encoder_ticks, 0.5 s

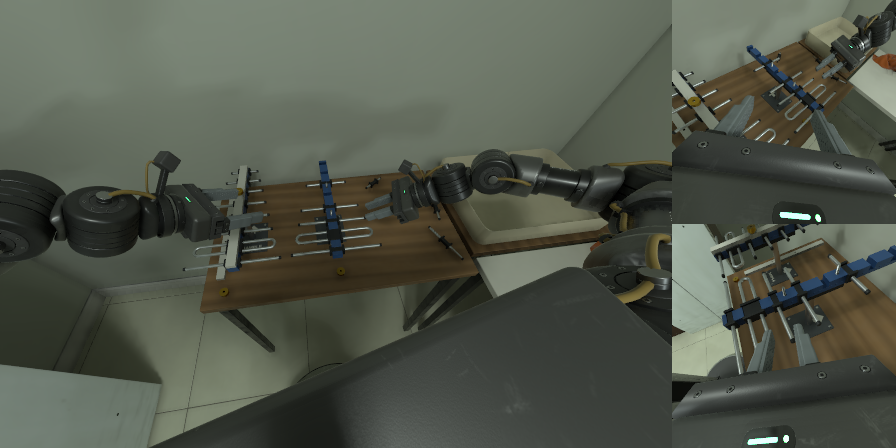R joints 50 71 -68 118 -30 6 -118, 482 -261 187, 37 74 -57, 90 -43 2, 28. L joints 69 38 -60 130 -56 -21 -80, 488 36 320, 36 -77 -52, -90 -43 0, 80. Torso joints 796. Base. Head -21 53. Camera 119 -26 684, 57 -21 -80, -35 -94 0
2619,2860,1275,3391,1703,2117,702,28,2831,2482,1367,3524,1409,1812,1143,80,796,0,0,2048,1815,2648

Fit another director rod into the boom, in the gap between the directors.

2387,3042,1208,3432,2060,2046,686,28,2831,2482,1366,3524,1408,1811,1144,80,796,0,0,2048,1815,2648
